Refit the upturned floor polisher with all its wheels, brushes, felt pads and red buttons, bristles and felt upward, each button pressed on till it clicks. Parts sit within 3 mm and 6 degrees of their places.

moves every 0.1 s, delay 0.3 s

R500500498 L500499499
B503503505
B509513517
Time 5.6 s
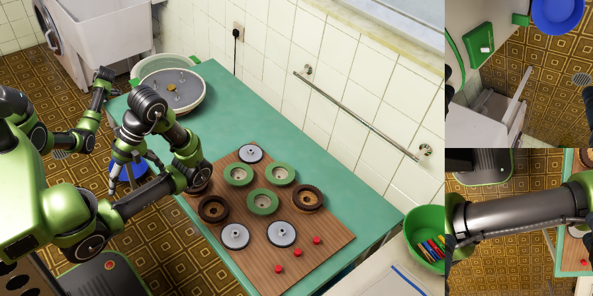C547 R445704412500600499579501561126t500425646i512574647m488574647e479729441 L361819627506588548422533448126t500575645i512426647m488426647e355788528

B518525534
B525537549
B531546561
R497499503 B534551567
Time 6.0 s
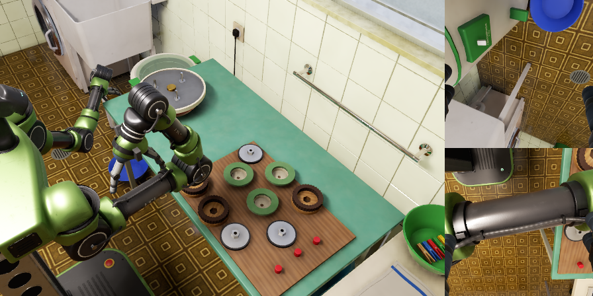C547 R445704417499600500577500563126t500425646i512574647m488574647e478729445 L355818629504587548423534445126t500575645i512426647m488426647e353788530

B534551567
B531547562
B526540553
B519529540
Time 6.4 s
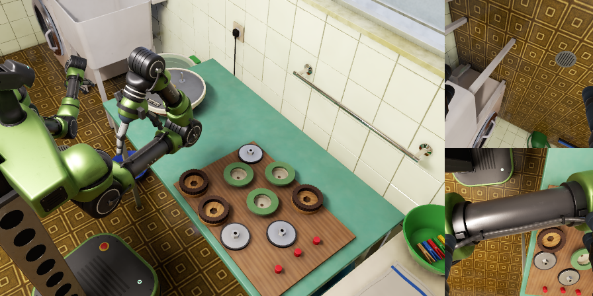C547 R441704451499600499567501574126t500425646i512574647m488574647e469729485 L320819647497588548432533434126t500575645i512426647m488426647e332788548

B510516522
hold
hold
hold
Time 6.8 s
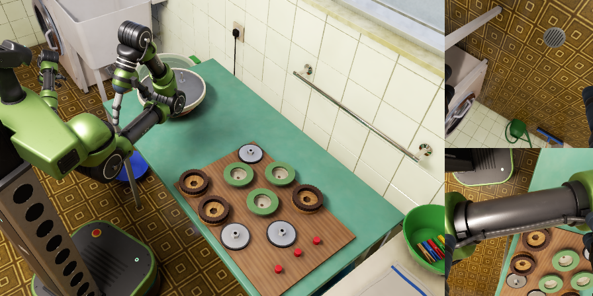C547 R431704484500600499555501584126t500425646i512574647m488574647e454729521 L281820658490588547443533425126t500575645i512426647m488426647e308788562

hold
hold
hold
hold
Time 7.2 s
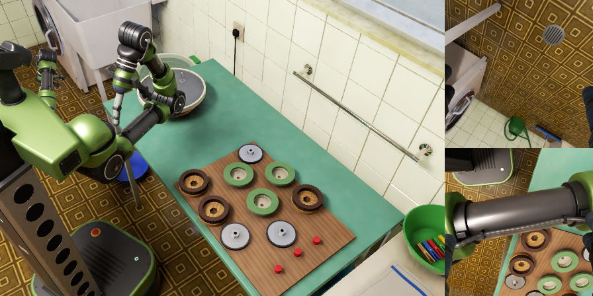C547 R431704484500600500554500584126t500425646i512574647m488574647e453729523 L279818657489588547444534424126t500575645i512426647m488426647e307788563

hold
hold
hold
L500499499
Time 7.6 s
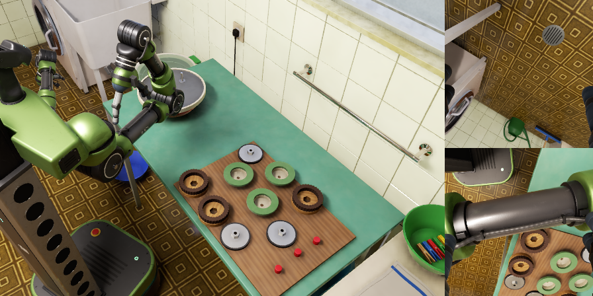C547 R430704485500600499554501584126t500425646i512574647m488574647e453729524 L278819658489588547444533424126t500575645i512426647m488426647e306788563

hold
hold
hold
R500497498 L500496499
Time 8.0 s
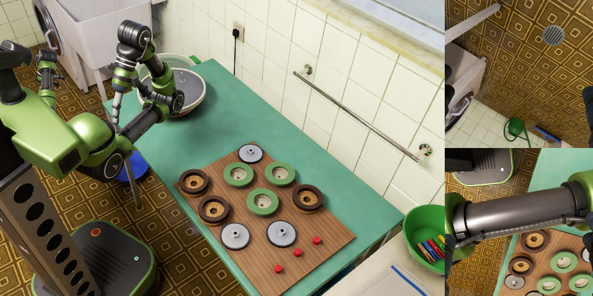C547 R430704485500600499554501584126t500425646i512574647m488574647e453729524 L278819658489588547444533424126t500575645i512426647m488426647e306788563

R500493498e500495500 L500492499e500493501
R500487498e500489500 L500486499e500486501
R500481498e500483500 L500480499e500479501
R501476498e500478500 L500474499e500474501
R501470498e500472500 L500469499e500471501
R501464499e500466500 L501463499e500469502
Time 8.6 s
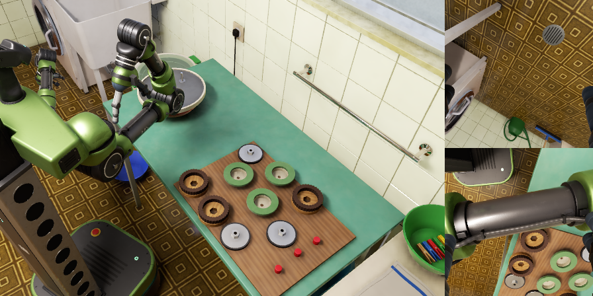C547 R430702485500600499554501584126t500425646i512574647m488574647e453727524 L278817658489588547444533424126t500575645i512426647m488426647e306787563

R500465499e500467501 L501464499e500469502
R500467499e500469500 L501466499e500469502
R500470498e500472500 L500469499e500470501
R500472498e500474500 L500471499e500470501
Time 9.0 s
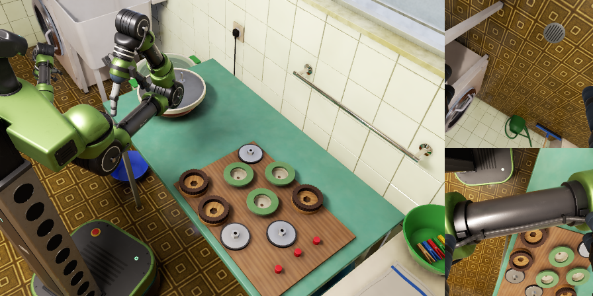C547 R430694485500600499554501584126t500425646i512574647m488574647e453719524 L278809658489588547444533424126t500575645i512426647m488426647e306779563

R500472498e500473500 L500470499e500470501
R500472498e500474500 L500471498e500470500
R500470498e500472500 L500469498e500469500
R501469498e500471500 L500468498e500469501
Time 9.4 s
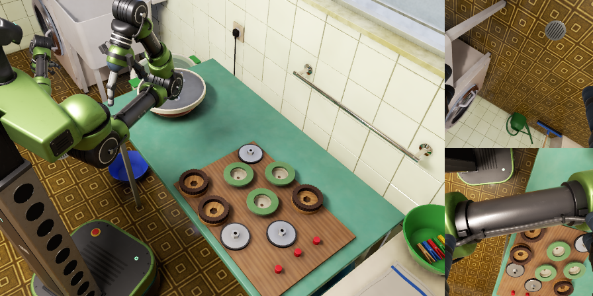C547 R430684485500600499554501584126t500425646i512574647m488574647e453709524 L279799658489588547444533424126t500575645i512426647m488426647e306770563

R501470498e500472500 L500469499e500469501
R501470498e500472500 L500469499e500469501
R500469498e500471500 L501468499e500469501
R500470498e500472500 L501469499e501469501
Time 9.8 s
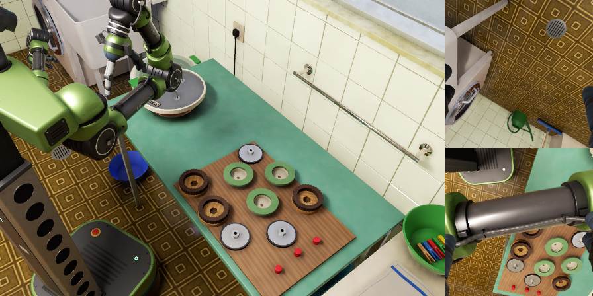C547 R430675485500600499554501584126t500425646i512574647m488574647e453700524 L278790658489588547444533424126t500575645i512426647m488426647e306760563

R500470498e500472500 L501469499e501469501
R500470498e500472500 L500469499e500469501
R501470499e500472500 L500469499e500469501
R501469499e500471500 L500468499e500469501
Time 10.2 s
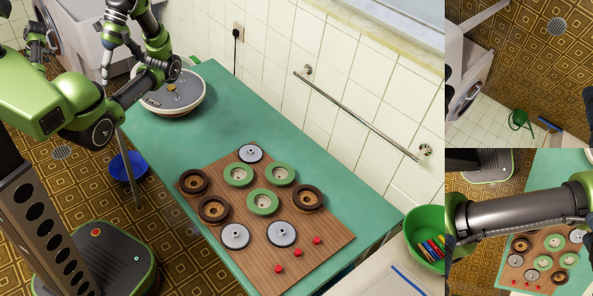C547 R430666485500600499554501584126t500425646i512574647m488574647e453691524 L279781658489588547444533424126t500575645i512426647m488426647e306751563

R501471498e500473500 L500469498e500470501
R500471498e500473500 L500470498e500470501
R500471498e500473500 L500470498e500470501
R500471498e500472500 L500470499e500470501
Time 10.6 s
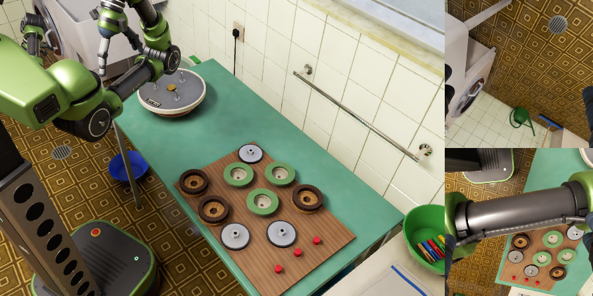C547 R430657485500600499554501584126t500425646i512574647m488574647e453682524 L279772658489588547444533424126t500575645i512426647m488426647e306742563

R500471498e500473500 L500470499e500470501
R500474498e500476500 L501472499e501471501
R501478498e500480499 L501476499e501472500
R501484498 L501483498e501478500
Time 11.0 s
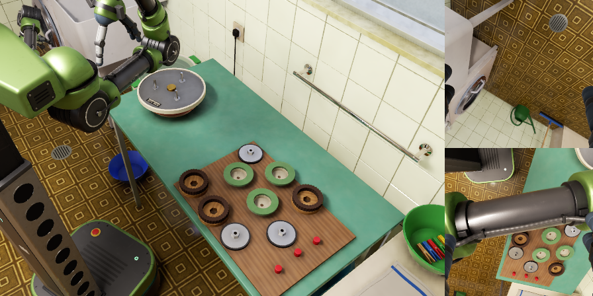C547 R430648485500600499554501584126t500425646i512574647m488574647e453673524 L278763658489588547444533424126t500575645i512426647m488426647e306733563

R501490498
hold
L500497499
L500497499
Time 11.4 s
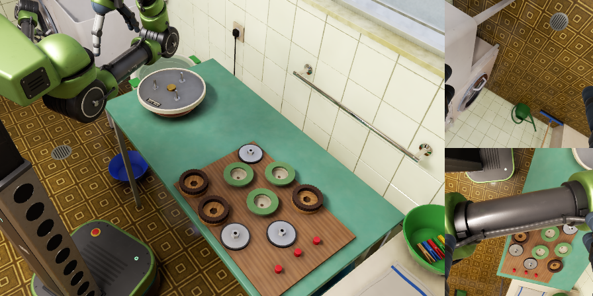C547 R430641485500600499554501584126t500425646i512574647m488574647e453666524 L279756658489588547444533424126t500575645i512426647m488426647e306725563

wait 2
R500499499499500502500t500503500i500497500m500497500
R499500500497501504500t500512500i500489500m500489500
R497500503494502508500i500488500m500488500
R496500505492502512500t500511499i500489499m500489499
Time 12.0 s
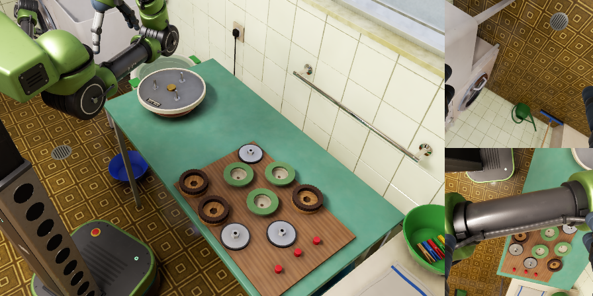C547 R430640485500600499554501584126t500425646i512574647m488574647e453665523 L279755658489588547444533424126t500575645i512426647m488426647e306724563

R494500508489503517500t500510499i500490499m500490499
R493499510488504520500t500511500i500489500m500489500
R493499511487505522500t500512500i500488500m500488500
R492498512487505523500t500513500i500487500m500487500
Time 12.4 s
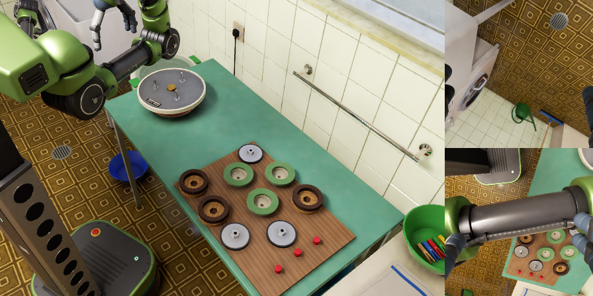C547 R430640486495600496554506584110t500436646i512563647m488563647e454668523 L279755658489588547444533424126t500575645i512426647m488426647e306724563

R493498513487505524500t500512500i500488500m500488500
R493498514487505524500t500512500i500488500m500488500
R493497515488506524500t500512500i500488500m500488500
R494497516488507524500t500512500i500488500m500488500
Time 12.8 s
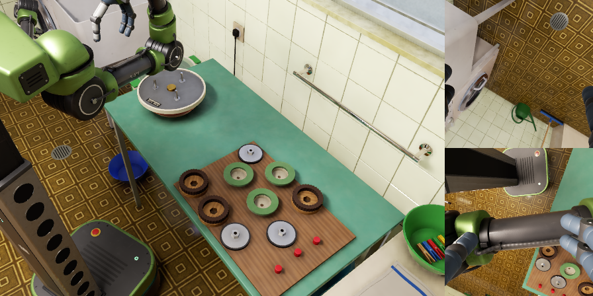C547 R427639489472594482554531578080t500451645i512548647m488548647e456677519 L279755658489588547444533424126t500575645i512426647m488426647e306724563

R494495517489507525500t500504500i500497500m500497500
R495495518489507525500t500513497i500490498m500490498
R496494519490508525500t500502500i500498500m500498500
R497494520490509524500t500512497i500490498m500490498
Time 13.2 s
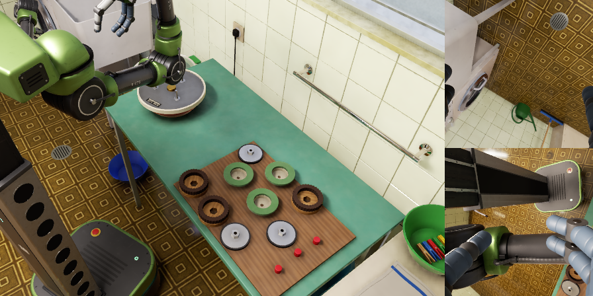C547 R424638494448581473547554570052t500465646i512534647m488534647e457688514 L279755658489588547444533424126t500575645i512426647m488426647e306724563

R498493521490509524500t500498501i500500501m500500501
R499493522491509524500
R500493523491510525500
R502493524491511525500
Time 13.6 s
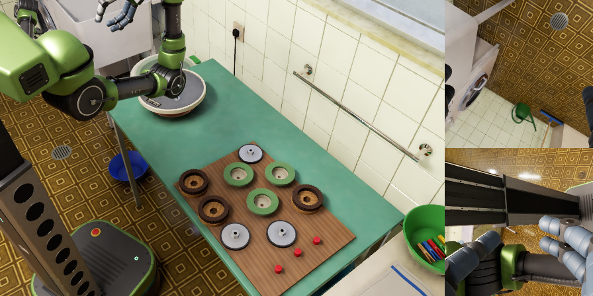C547 R422636500427561469536572559038t500473644i512528646m488528646e457698509 L279755658489588547444533424126t500575645i512426647m488426647e306724563

R504492525491511524500
R506492525492512524500
R507493526492512523500
R509493527492513523500
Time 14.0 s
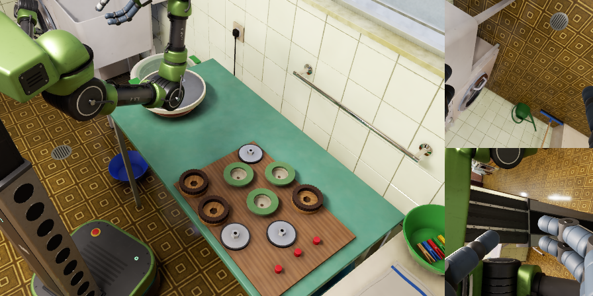C547 R421634508411537473521585548040t500471645i512528647m488528647e455707504 L279755658489588547444533424126t500575645i512426647m488426647e306724563

R510494529492514523500
R512495530492514523500
R515496530492515523500
R517497530491515522500
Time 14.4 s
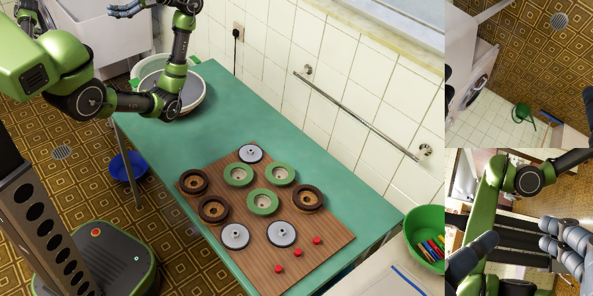C547 R423631516402512482504592539040t500471645i512528647m488528647e452715498 L279755658489588547444533424126t500575645i512426647m488426647e306724563

R519498531491516522500
R520499531491516521500
R522501531491517521500
R524503531490517520500
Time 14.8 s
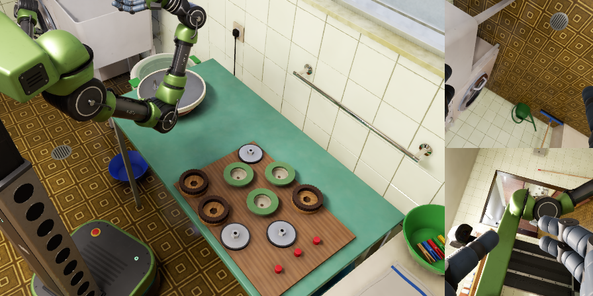C547 R427629526401487497487594531040t500471645i512528647m488528647e449722493 L279755658489588547444533424126t500575645i512426647m488426647e306724563

R527505531490517520500
R529507531490517519500
R530510531489518519500
R530511529489517517500
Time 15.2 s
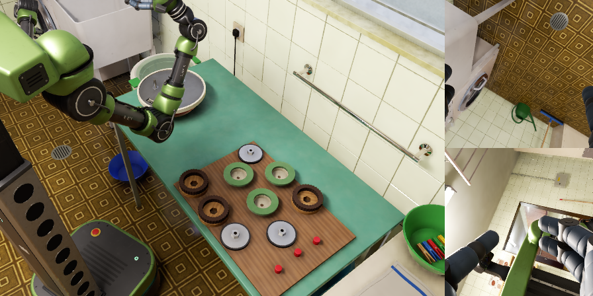C547 R433628537407466516471592526040t500471645i512528647m488528647e445728487 L279755658489588547444533424126t500575645i512426647m488426647e306724563

R523509521492513513500
hold
R506502504
hold
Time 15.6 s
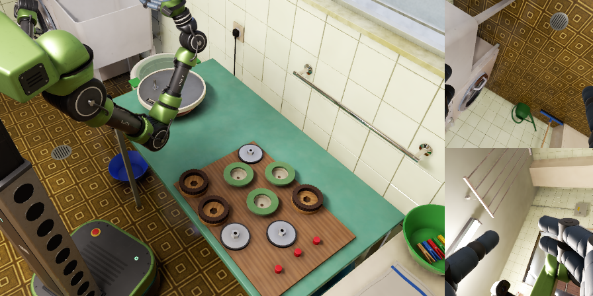C547 R441630546418453534459588523040t500471645i512528647m488528647e441732482 L279755658489588547444533424126t500575645i512426647m488426647e306724563

hold
hold
hold
hold
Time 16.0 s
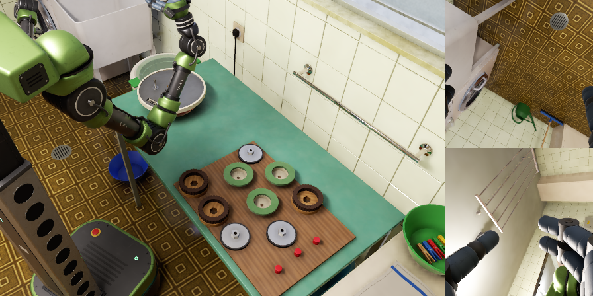C547 R446632551426449543453586522040t500471645i512528647m488528647e440734480 L279755658489588547444533424126t500575645i512426647m488426647e306724563

R500499497
R500498496
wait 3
R509504504497505504500
R517508512494509508500
R526513519491513512500
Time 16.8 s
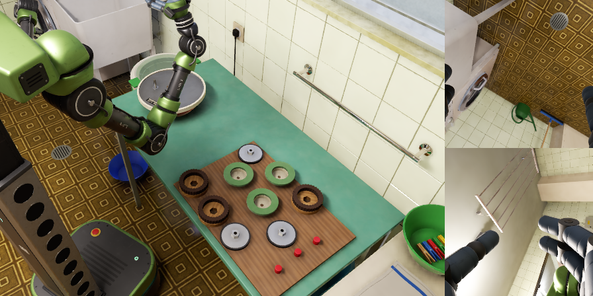C547 R446632551426449543453586522040t500471645i512528647m488528647e440734480 L279755658489588547444533424126t500575645i512426647m488426647e306724563

R531517522490515514500
R535521523488517515500
R537524523487518515500
R538527522486518515500
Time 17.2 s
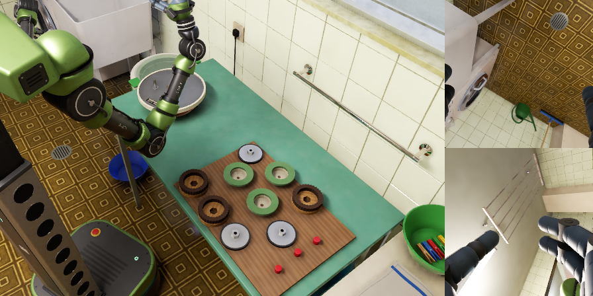C547 R451634555434446553448583521040t500471645i512528647m488528647e439735478 L279755658489588547444533424126t500575645i512426647m488426647e306724563

R538529520486518515500
R538532519485518514500
R538533517485518514500
R538536515484517513500
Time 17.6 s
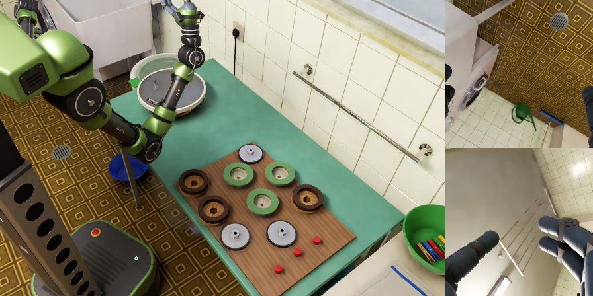C547 R462642563454446570440577520040t500471645i512528647m488528647e435738474 L279755658489588547444533424126t500575645i512426647m488426647e306724563

R538538513484517513500
R538541510483517513500
R538542508483517513500
R537544506482517512500
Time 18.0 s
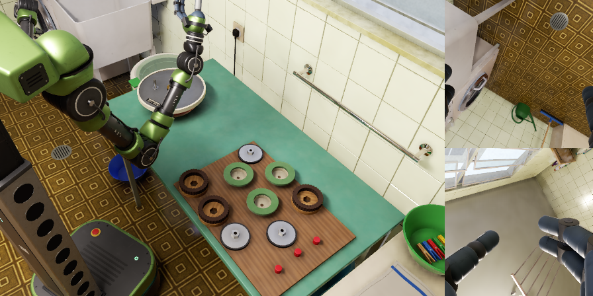C547 R473650568473451583433572520040t500471645i512528647m488528647e432740470 L279755658489588547444533424126t500575645i512426647m488426647e306724563

R537546504482516512500
R536547501481515512500
R535549499481515512500
R533550496480514511500
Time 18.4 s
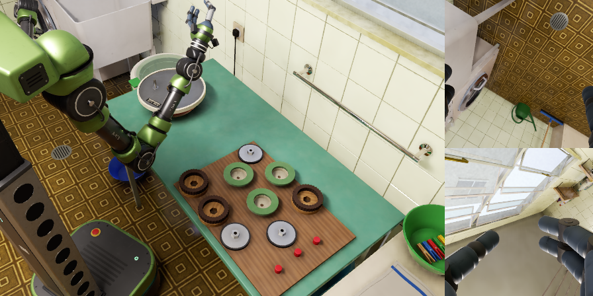C547 R486666572497467594427565520040t500471645i512528647m488528647e430742467 L279755658489588547444533424126t500575645i512426647m488426647e306724563

R532551494480514511500
R530551491480514511500
R529552489480514511500
R528553486479513511500
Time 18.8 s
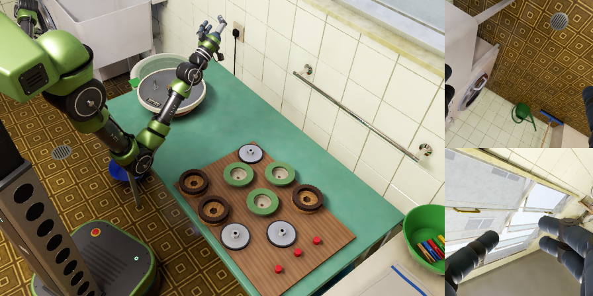C547 R497681573515487598422560519040t500471645i512528647m488528647e428743464 L279755658489588547444533424126t500575645i512426647m488426647e306724563

R527553484479513511500
R526553481479512512500
R525552479479512512500
R523551477478511512500
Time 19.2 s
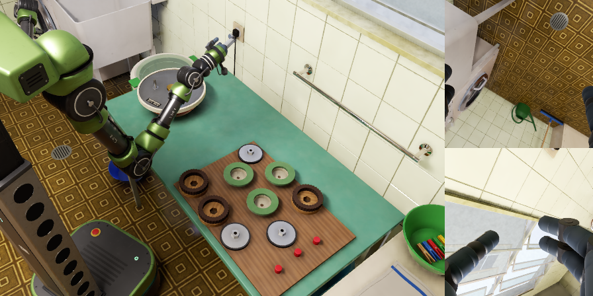C547 R506698570529511595418555518040t500471645i512528647m488528647e427744462 L279755658489588547444533424126t500575645i512426647m488426647e306724563

R521551475478511512500
R519550472478510512500
R518549470478510512500
R518548468478509512500
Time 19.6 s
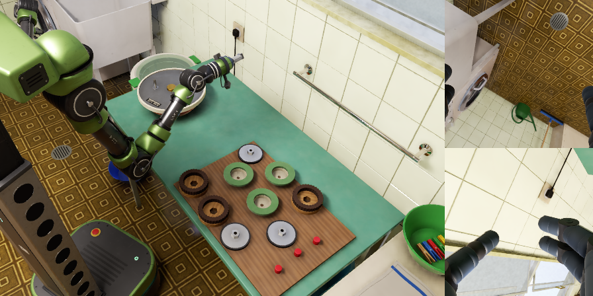C547 R514715564537535586414548517040t500471645i512528647m488528647e427744462 L279755658489588547444533424126t500575645i512426647m488426647e306724563

R517546466478509512500
R515544464478509513500
R514543462478509513500
R513541460478508514500
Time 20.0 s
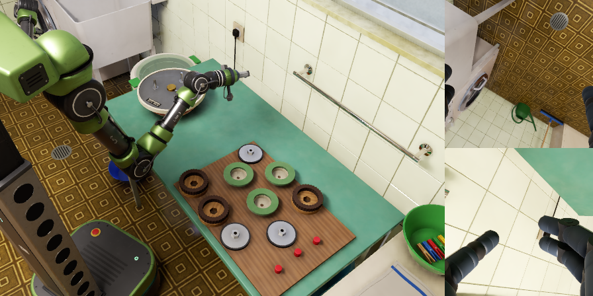C547 R520730555539558571410541516040t500471645i512528647m488528647e428744461 L279755658489588547444533424126t500575645i512426647m488426647e306724563

R512538459478508514500
R511535457478508515500
R510532456479508515500
R509530455479507515500
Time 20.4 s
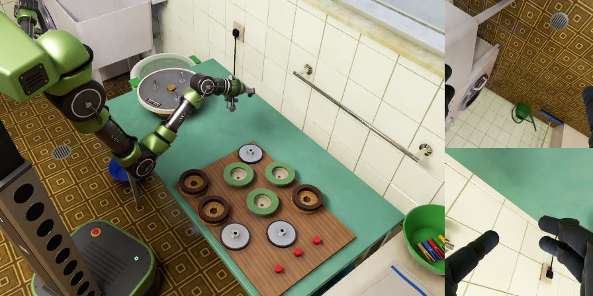C547 R524744543535578553406532516040t500471645i512528647m488528647e431743462 L279755658489588547444533424126t500575645i512426647m488426647e306724563

R509527453480507516500
R509524452480507516500
R509521451480507517500
R508516454482507516500
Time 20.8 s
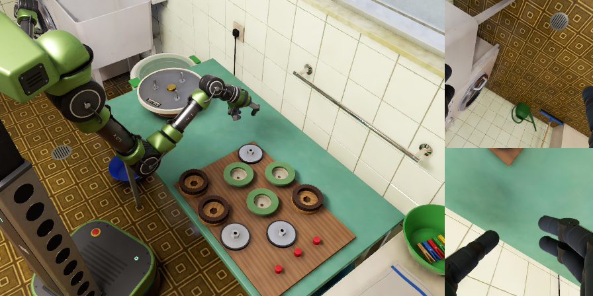C547 R527755529525592531404520517040t500471645i512528647m488528647e435742463 L279755658489588547444533424126t500575645i512426647m488426647e306724563

R508512458484506515500
R506507466487505512500
R504504474491503509500
R502502483494502505500
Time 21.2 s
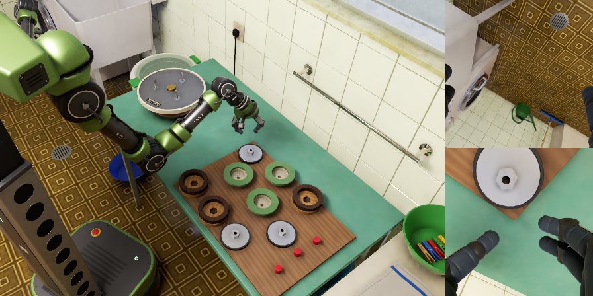C547 R529761515510599511403507522040t500471645i512528647m488528647e441739465 L279755658489588547444533424126t500575645i512426647m488426647e306724563

R501501490497501503500
hold
hold
hold
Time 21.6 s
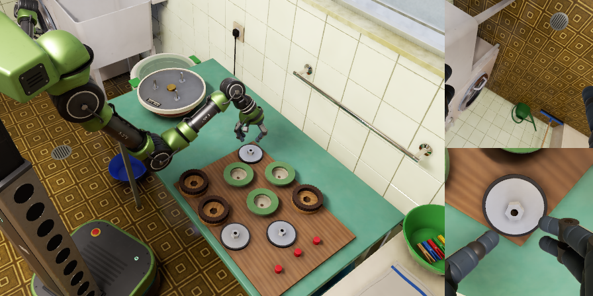C547 R530763507501600501403501525040t500471645i512528647m488528647e445737465 L279755658489588547444533424126t500575645i512426647m488426647e306724563

hold
hold
R500500500
R500500501
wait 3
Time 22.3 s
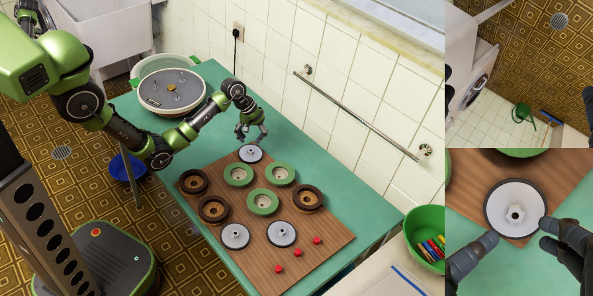C547 R530763506500600500403500525040t500471645i512528647m488528647e446737465 L279755658489588547444533424126t500575645i512426647m488426647e306724563

hold
R500504498
R501510498
R502521496
R503530496t500504500i500496500m500496500
R503535496i500495500m500495500
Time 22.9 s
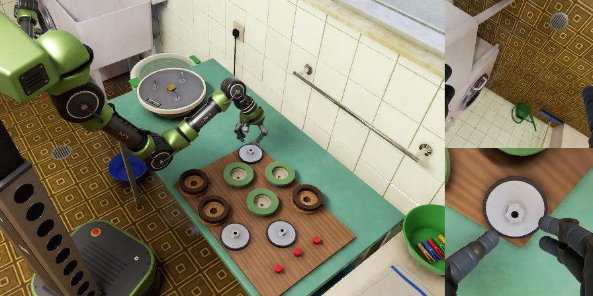C547 R530763507500600500403500525040t500471645i512528647m488528647e446737466 L279755658489588547444533424126t500575645i512426647m488426647e306724563

R502535497t500504500
R501529497t500503499i500497499m500497499
R500521498t500501500i500499500m500499500
Rt500504499i500497499m500497499
